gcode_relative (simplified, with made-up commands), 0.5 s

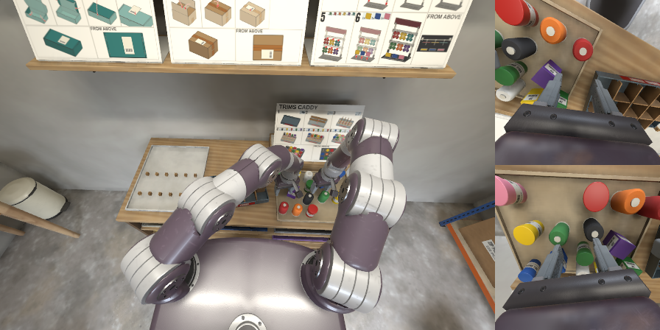R 453 -321 938, 0 0 -100, -22 98 0, 57. L 433 -149 940, 0 1 -100, -22 97 1, 57. Base. Camera 15 0 1755, 57 2 -82, 4 -100 0

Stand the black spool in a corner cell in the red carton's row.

T1 G91 G1 X0.3 Y-0.5 Z-0.3
T2 G91 G1 X-0.1 Y-0.1 Z-0.2
M100 (base) 1.1 -108.1 0.3
